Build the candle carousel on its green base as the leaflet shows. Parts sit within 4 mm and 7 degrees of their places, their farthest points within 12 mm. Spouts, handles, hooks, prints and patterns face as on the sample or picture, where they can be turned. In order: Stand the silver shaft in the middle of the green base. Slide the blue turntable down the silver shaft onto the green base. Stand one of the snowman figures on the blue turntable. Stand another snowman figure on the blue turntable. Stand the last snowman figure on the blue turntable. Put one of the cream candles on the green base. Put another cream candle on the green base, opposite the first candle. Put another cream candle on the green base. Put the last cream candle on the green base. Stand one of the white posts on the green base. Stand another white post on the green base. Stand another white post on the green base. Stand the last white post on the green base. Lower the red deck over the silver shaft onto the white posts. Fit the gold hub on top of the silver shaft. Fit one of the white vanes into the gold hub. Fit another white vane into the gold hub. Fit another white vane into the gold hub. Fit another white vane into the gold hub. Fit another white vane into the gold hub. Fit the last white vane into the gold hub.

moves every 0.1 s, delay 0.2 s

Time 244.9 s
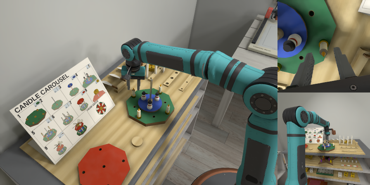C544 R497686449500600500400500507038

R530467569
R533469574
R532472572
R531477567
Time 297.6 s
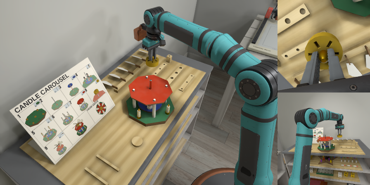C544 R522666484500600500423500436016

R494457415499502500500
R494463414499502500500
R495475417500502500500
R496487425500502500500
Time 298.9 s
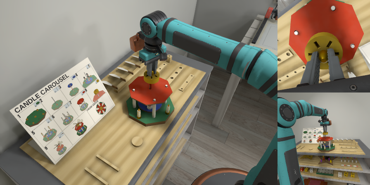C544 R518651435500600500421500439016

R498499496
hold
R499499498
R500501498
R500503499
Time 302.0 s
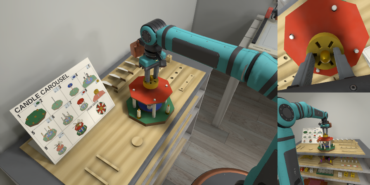C544 R518659435500600500420500440036

R488483509500498500500
R474495520499495500500
R460510531499492499500
R450526538499489499500
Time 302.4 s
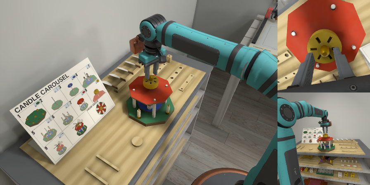C544 R517654435500600500421500439036

R444537540499487499488
R444545538499487499500
R444550535499487499500
R445554533499488500500
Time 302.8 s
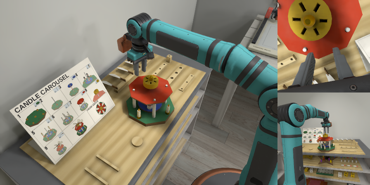C544 R503659446501600499427500431024

R446556532499488500500
R450556530500490500500
R455554526500491500500
R466545519500494500500
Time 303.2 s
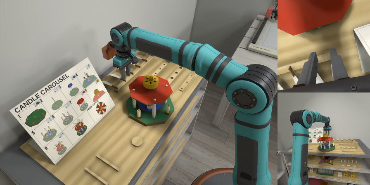C544 R485676457503600498437500422024

R478534511500496500500
R489520505
hold
R499502500
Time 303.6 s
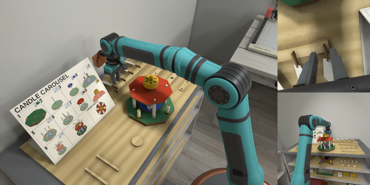C544 R473692465504600497444500417024

hold
hold
R501504499
R501509499
R500516499
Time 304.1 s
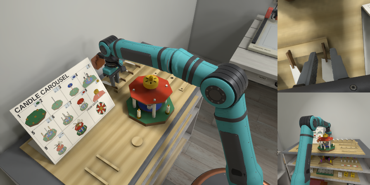C544 R472694466503600498445500417024

R500519499
R500516499
hold
hold
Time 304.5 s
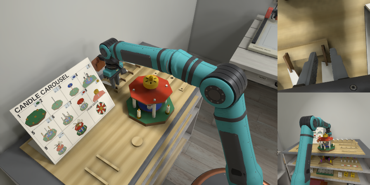C544 R472699466504600498445500417024

R501500499501500500476
hold
hold
R500499499500500500500
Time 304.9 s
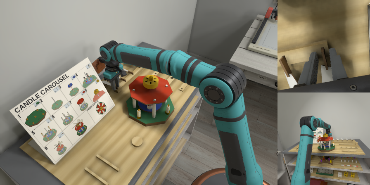C544 R472701466503600498445500417012

R500497499
R500490499
R501479498
R503460496500497501500
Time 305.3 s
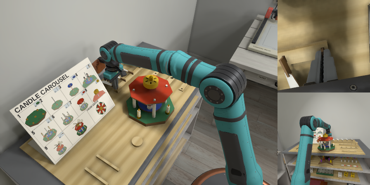C544 R472701466504600498445500417003

R506443493498494502500
R514430484496485504500
R523427476493477505500
R532430468490469506500
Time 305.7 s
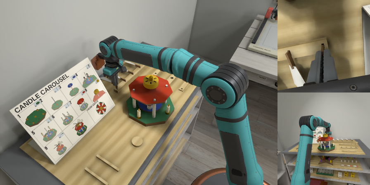C544 R473692465503600498446500416003

R539435462488465506500
R545441459486462505500
R550446457485461504500
R555451455484461502500
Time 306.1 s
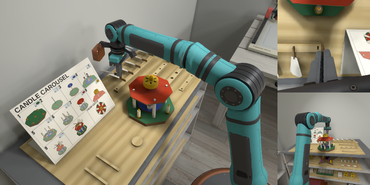C544 R481670457499599489473489404003

R558457454484462501500
R557469456485464499500
R552482461487468499500
R538497471491477498500
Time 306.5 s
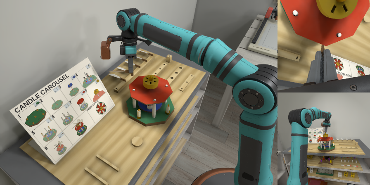C544 R497654443503597474515474405003

R523508482
R511510491497494499500
R504507496499498499500
R502502498
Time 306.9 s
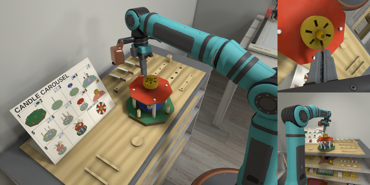C544 R510651433513593466541464416003

hold
hold
hold
R499501499501499499500
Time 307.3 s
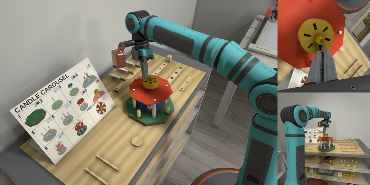C544 R511653432514593465542462417003

R499502499501499498500
R498503500
R499503501
R499502502501500499500
R499501503
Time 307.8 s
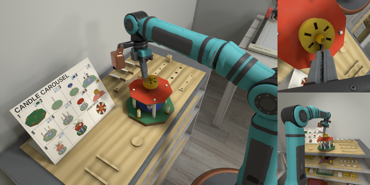C544 R511654432516593466542462417003

R499501503501500501500
R499500503502500502500
R500499501506501506500
R501499500511502510500
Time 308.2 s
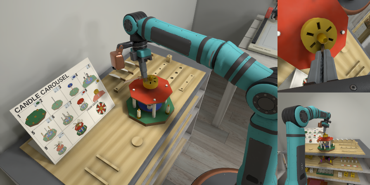C544 R510655433516593466542463417003

R501499498514502513500
R502499497515503514500
R502499497515503513500
R502499497515503512500
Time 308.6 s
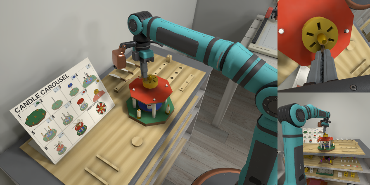C544 R510655434506597476543476413003

R503500497514503508500
R504501498513503503500
R503501498511502496500
R502502498509500491500
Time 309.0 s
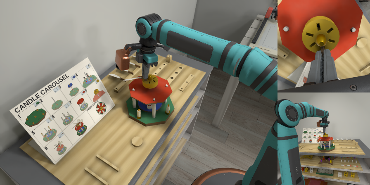C544 R511655433494599491542495409003

R501503497506498492500
R501505497503496495500
R502506497501496497500
R502507498501497498500
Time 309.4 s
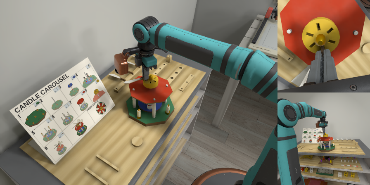C544 R511656433501600501542500409003

R501508498501497498500
R501509498
R501508498500498499500
R502505499500499499500
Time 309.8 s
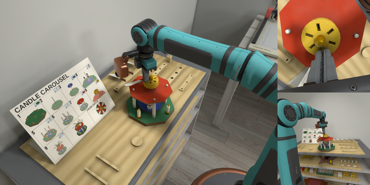C544 R511658432504600502545500411003

hold
hold
R501500500499500501500
R501498500499501502511
hold
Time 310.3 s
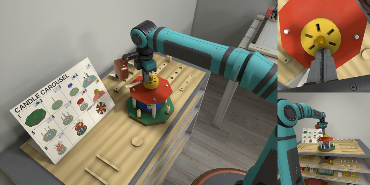C544 R512659432504600502546500411003

hold
hold
R501497499
R501490499
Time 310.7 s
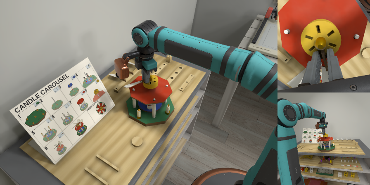C544 R512659432503600502545500411014

R500481501500501500500
R496478507500504500500
R491482517500509500500
R483498531500517500500
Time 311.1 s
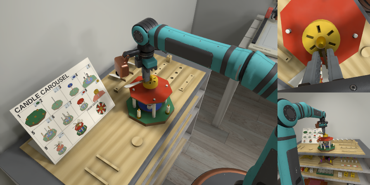C544 R512655432503600501545500411014

R475516544500525500500
R470533553500531500500
R467543558500534500510
R467547558501535500500
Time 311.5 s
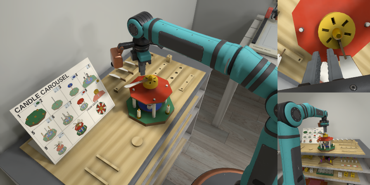C544 R506655442503600501528500404014

R467549557501536499500
R467550556501537499500
R467551556501537499500
R468551554501535500500
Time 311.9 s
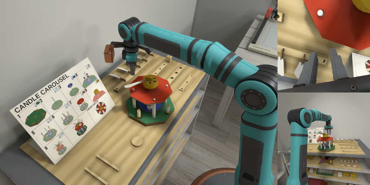C544 R495670460504600499489500401024

R470550548501532500500
R478544536500524500500
R486536522500515500500
R494522510
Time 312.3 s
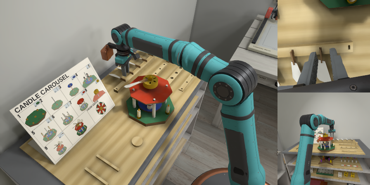C544 R485687477504600498453500412024

R498510502501503501500
hold
R500499499
hold
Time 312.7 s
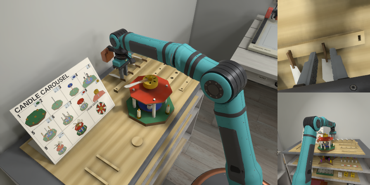C544 R483694482504600497445500417024

hold
R500504499
R500509498
R500516498501500501500
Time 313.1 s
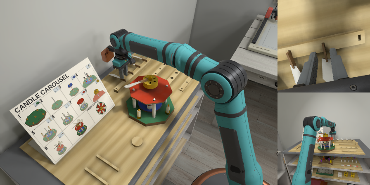C544 R483695482503600498444500417024

R500519498
R501515499
R500509499
hold
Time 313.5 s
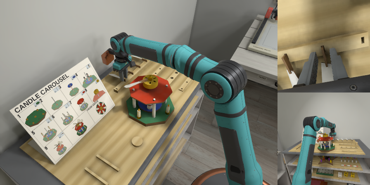C544 R483700481502600498444500417024

R500500499500500500476
hold
hold
hold
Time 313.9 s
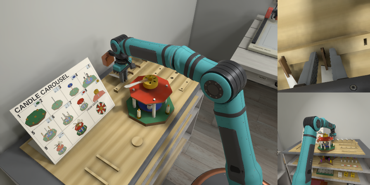C544 R483701482502600498444500417011

R501497499
R501491499
R501481498
R502465495
R505451491499500500500
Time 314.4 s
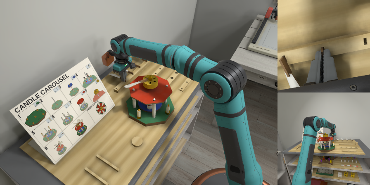C544 R483701482502600498444500417003

R512439480498500502500
R519434468496500504500
R527434457493501506500
R532436450491501507500
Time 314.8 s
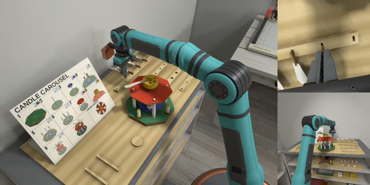C544 R484686478502600497444498417003

R536441446489501509500
R538444443488501510500
R541448441487501511500
R543453441487501511500
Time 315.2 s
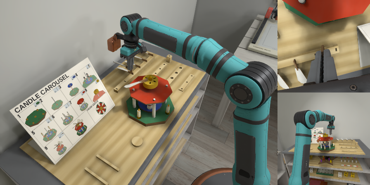C544 R494667463493599488444486418003

R540463446488500510500
R536476454490500508500
R525492468493500505500
R514504481496500503500
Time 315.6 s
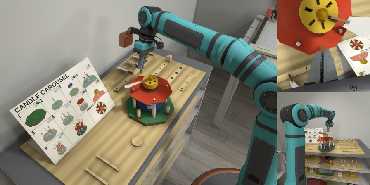C544 R507653446482595475446469421003

R506507491
hold
R502501498
hold
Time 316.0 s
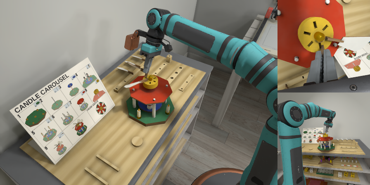C544 R512653440478593471447464423003

hold
hold
R501500499501500499500
R501501499501500497500
R501502499502500496500
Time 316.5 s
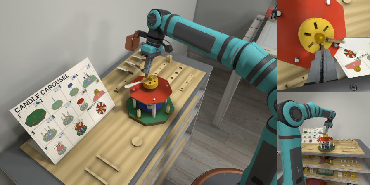C544 R512653440478593471447464423003

R501503500
R502502500
R503501501
R503500502
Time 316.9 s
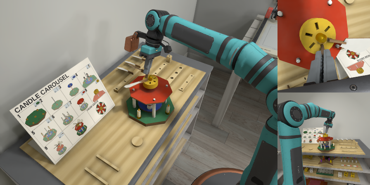C544 R512654440481594472446467423003

R503500502502500500500
R502499501506501499500
R501499500511501497500
R500499498516502495500
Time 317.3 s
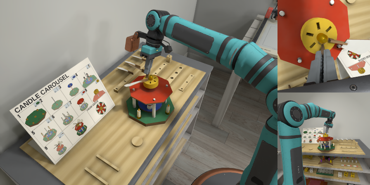C544 R513655441481594473446467422003

R499499497518502494500
R499499497519503493500
R499499496519503494500
R500500496516503493500
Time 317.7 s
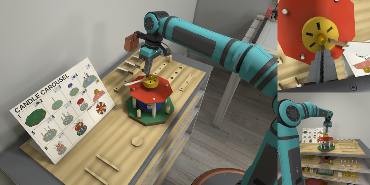C544 R513655440486598488443482420003

R501500495512503491500
R501501496505502489500
R500502497499502488500
R500503498495500490500
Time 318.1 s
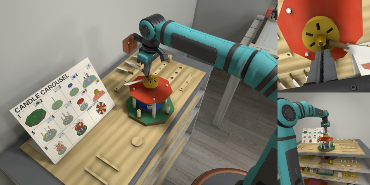C544 R513655439494600505440501420003

R500504499494497494500
R501506499495495498500
R502506499497495500500
R502507499498496501500
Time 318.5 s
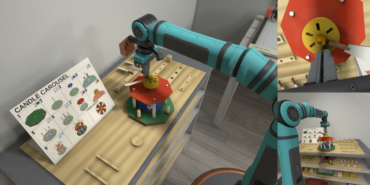C544 R512656439504600502441504420003

R502508499498497501500
R501508499498497501500
R501506499498498500500
hold
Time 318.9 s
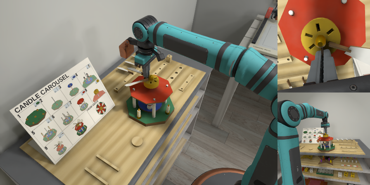C544 R513658439503600499444501417003

R501502499499499500500
hold
hold
hold
R501500499500500501500
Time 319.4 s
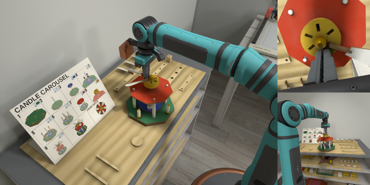C544 R512659439504600498445500416003

R502498499501500502511
hold
hold
hold
R500497499
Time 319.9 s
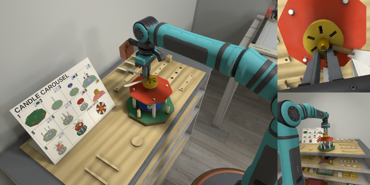C544 R513659439502600498445500416014

R500490499
R500482501
R498477510
R495479523
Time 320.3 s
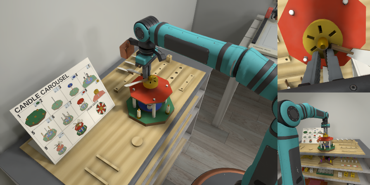C544 R513658439502600499445500416014

R489491543
R484507559
R479524569
R477537572500500499510
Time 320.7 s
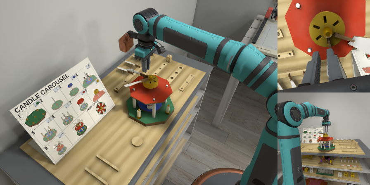C544 R511652445502600499445500416014

R477545570500501499500
R477551567
R477555563
R477558560
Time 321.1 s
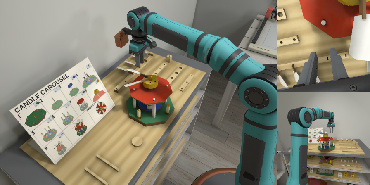C544 R504662467502600498445500416024

R479559556500500500500
R481558551
R486549537
R491537524
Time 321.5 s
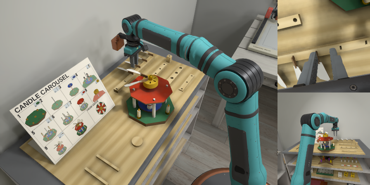C544 R497680487503600498445500417024

R497521511
hold
hold
R500499499
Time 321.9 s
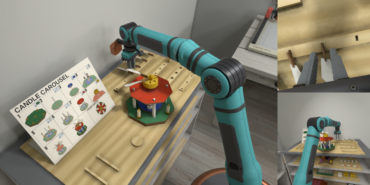C544 R493694497503600497445499417024

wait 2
R500499499500500499500
hold
R500504499500500500500
R500509498
